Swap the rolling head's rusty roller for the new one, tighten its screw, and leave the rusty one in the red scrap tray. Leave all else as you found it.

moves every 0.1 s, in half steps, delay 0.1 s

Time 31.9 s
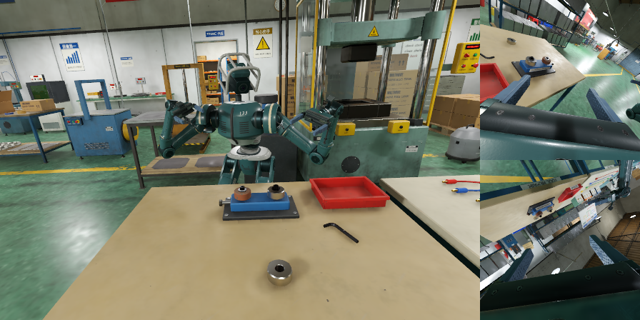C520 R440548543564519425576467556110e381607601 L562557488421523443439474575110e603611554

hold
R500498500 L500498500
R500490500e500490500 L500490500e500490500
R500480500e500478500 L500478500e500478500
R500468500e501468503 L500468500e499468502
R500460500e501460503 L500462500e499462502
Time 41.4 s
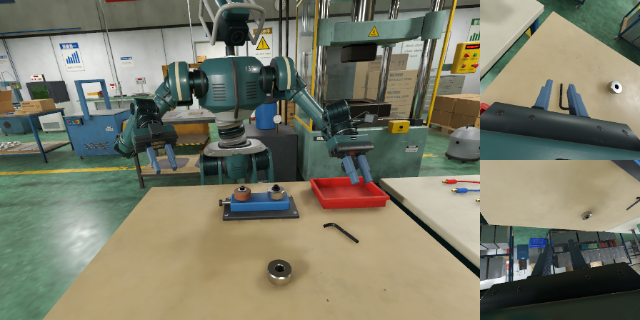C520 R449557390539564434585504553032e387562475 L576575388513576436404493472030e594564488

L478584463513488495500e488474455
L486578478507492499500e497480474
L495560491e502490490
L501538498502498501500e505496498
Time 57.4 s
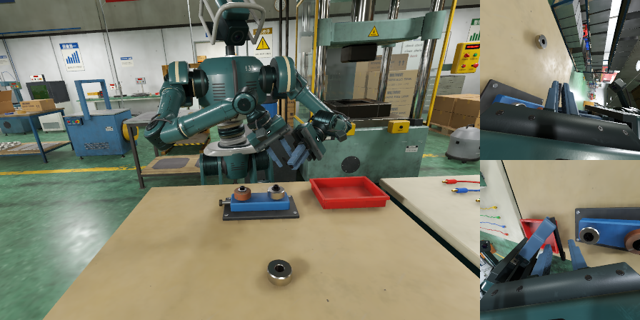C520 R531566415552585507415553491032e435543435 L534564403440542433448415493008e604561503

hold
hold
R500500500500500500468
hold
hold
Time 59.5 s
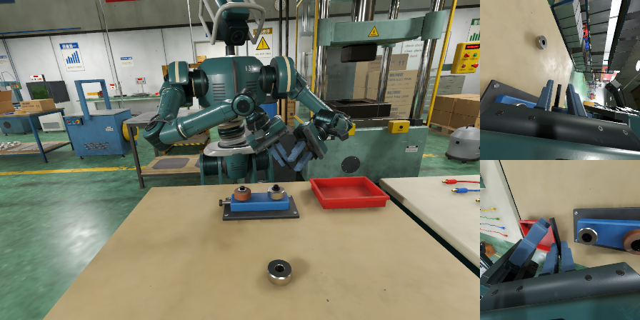C520 R529567415551586506414551492007e435543435 L536563404440543433448415493026e605560503

R431512500497506530500e476488495 L548478505492508480500
R424510502499508535500 L544484505490512475500
R424508502498510537500 L533494505490514471500
R424508502498508537500 L526498501489514468500
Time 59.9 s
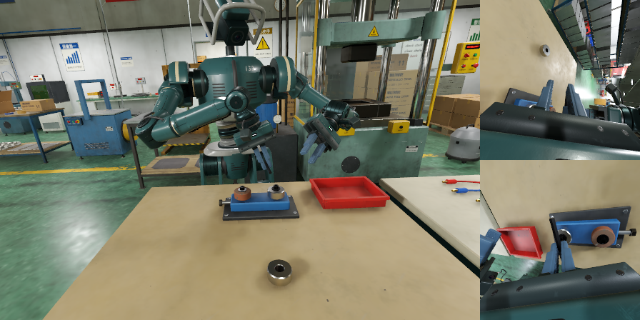C520 R515570416532595503405532496007e429541434 L545559405442547434435424502026e612553505

R424510502498508537500 L523500502487514467500
R426516502498508537500e480468491 L523500502486514469500
R432522503498508532500e477458489 L521500501486514469500
R457524502500504520500e482466491 L521502503489514468500
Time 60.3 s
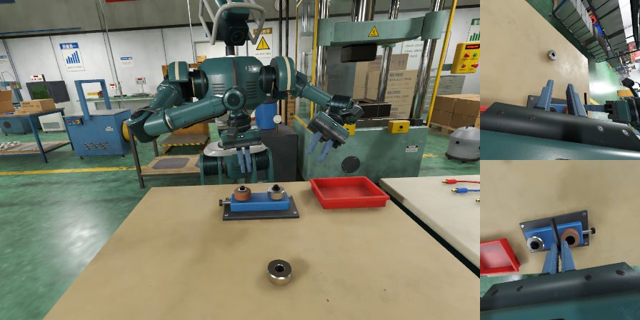C520 R499573416506600500400506502007e425536432 L550559405447554435420442516026e615547505

R482524500500502509500e493486497 L521502503489514468500
R498516499e498498499 L519502502488514470500
L520502500486514469500
L520502500487514467500
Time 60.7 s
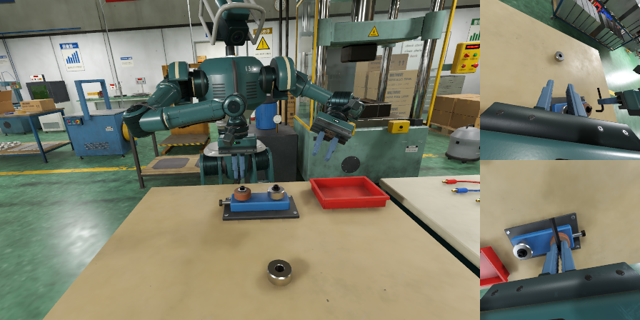C520 R495577416499600500400499503007e422531431 L555559406454560435412464529026e617544505

L519500502489514468500
L519500502488514470500
L520502500488514470500
L520502500486514469500
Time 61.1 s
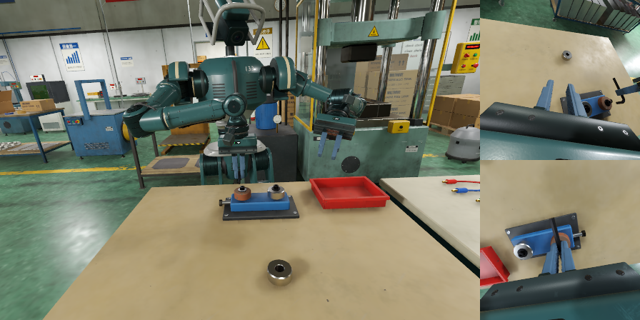C520 R495577416500600500400500503007e423531431 L559560406461564433410488541026e619540505

L520500500486512469500
L519500502489512468500
L517500501489514468500
L520502500488514470500
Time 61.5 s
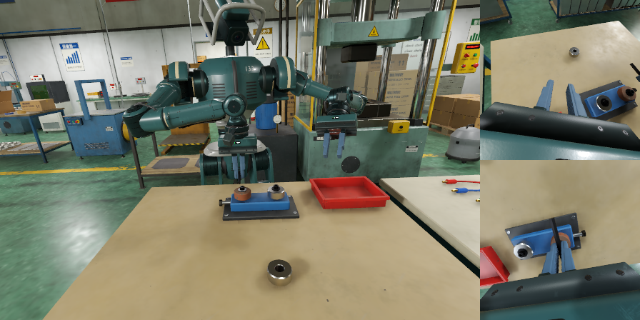C520 R495577416500600500400500503007e423531431 L563560406470566431414514550026e620538506

L520500500486514469500
L520500500489514468500
L518500500488514470500
L513500500491510478500
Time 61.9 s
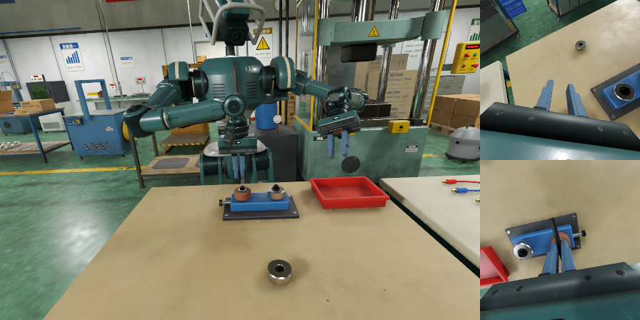C520 R495577416500600500400500503007e423531431 L567560406478565428426537556026e621535507

L508500502493506486500
hold
hold
hold
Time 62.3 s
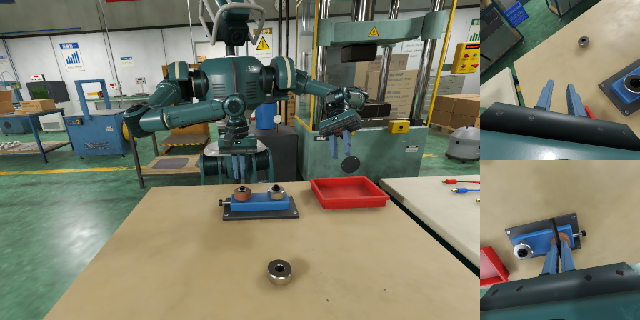C520 R495577416500600500400500503007e423531431 L569560406481564426432546557026e622534508

hold
R502504496
R503508495
R504510495500502500500
R504510495
R504510495
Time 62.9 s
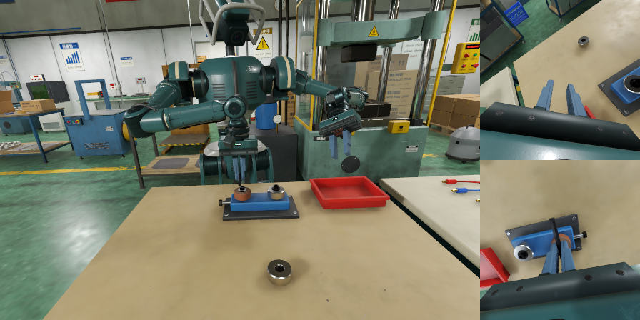C520 R496578416500600500400500504007e423532431 L569560406481564426432546557026e622534508

R502510496
R501510498
R501510498
R501510498
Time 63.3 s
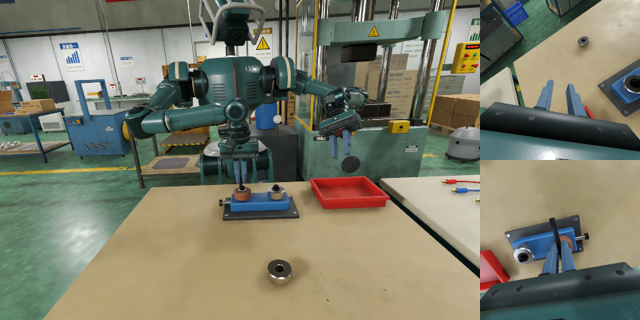C520 R496580415500600500400500504007e424533431 L569560406481564426432546557026e622534508

R500508500
R500506500
R500504500
R500504500
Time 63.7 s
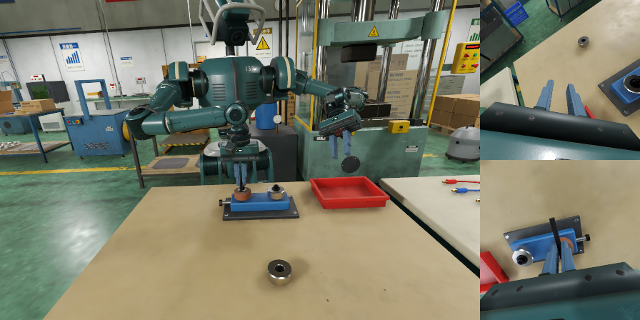C520 R496582415500600500400500504007e424533432 L569560406481564426432546557026e622534508

R501504503
R500500500
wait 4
R500500500
hold
R501500503
R501502503500502500500
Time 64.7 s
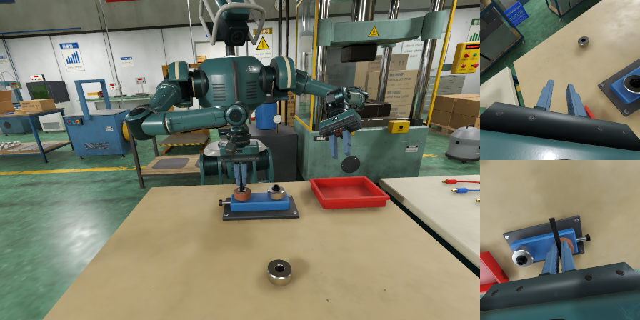C520 R496582415500600500400500504007e424534432 L569560407481564426432546557026e622534508

hold
R501504498501502498500
hold
R501502503
